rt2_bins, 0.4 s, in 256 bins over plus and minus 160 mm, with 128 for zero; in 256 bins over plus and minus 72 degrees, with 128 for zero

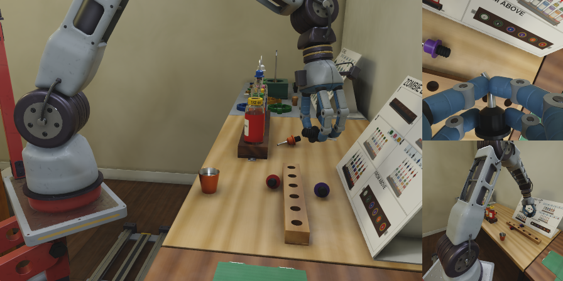R 751 -377 176, -9 -30 -95, -35 -88 32, 0, tips 18 -9 143, 18 4 141, -18 17 146, -18 -18 146. Base. Camera 148 -830 400, 54 78 -31, 82 -57 -1

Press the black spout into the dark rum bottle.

0 162 181 165 134 158 194 255 128 128 128 128 128 128 128 128 128 128 128 128 128 128 128
